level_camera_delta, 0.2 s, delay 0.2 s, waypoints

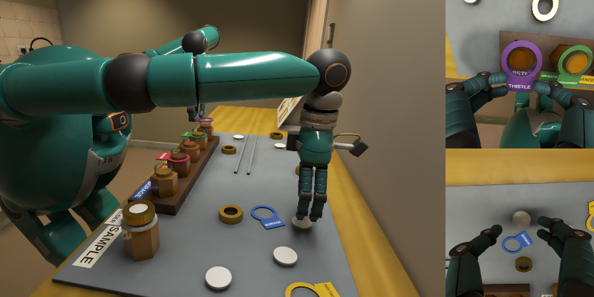R 161 269 434, 0 100 1, -16 0 -99, 57, tips 0 -37 146, 12 36 146, -12 36 146. L -84 230 866, 1 100 2, -15 2 -99, 35, tips 0 27 130, 12 -25 131, -12 -25 131. Base. Camera 330, 1 36 93, 100 -2 0

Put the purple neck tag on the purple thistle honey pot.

R499500500500500500499t500500500i500500500m500500500 L502500500503498519486t500493497i500505498m500505498 B500500500
